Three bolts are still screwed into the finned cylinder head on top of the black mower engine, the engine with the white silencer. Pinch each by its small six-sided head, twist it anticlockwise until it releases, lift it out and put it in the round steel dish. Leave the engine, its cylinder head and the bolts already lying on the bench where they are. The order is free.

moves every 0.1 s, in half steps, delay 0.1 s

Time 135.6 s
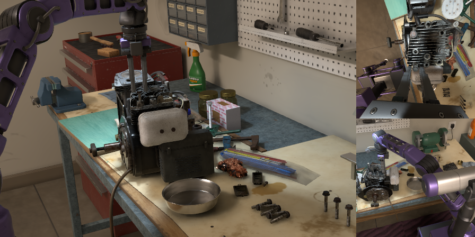C520 R466605610500600500600500504021e415545539

R500502500500522498500
R502500500500506498500
hold
R502500500500496500500
R502500500500486500500
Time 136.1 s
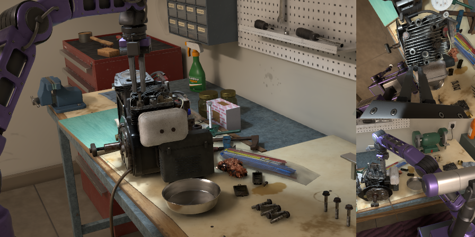C520 R466605610500600500599500489012e415545540

R502500500500470500500
R502500500502434500500
R502500500502400500500
R502500500500384500500
R500500500500382500500
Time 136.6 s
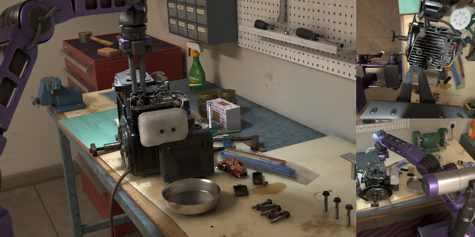C520 R466605610500600500589500545012e416545538

R500500500502382502500
R500500500502382502500
R500500500502382502500
R500500500500382500500
R500500500500382500500
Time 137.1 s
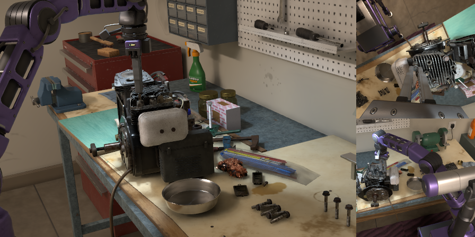C520 R466605610500600500512500599012e420544535

R500500500502382502500
R500500500502382502500
R500500500502382502500
R500498500502382500500
R500498500502382500500
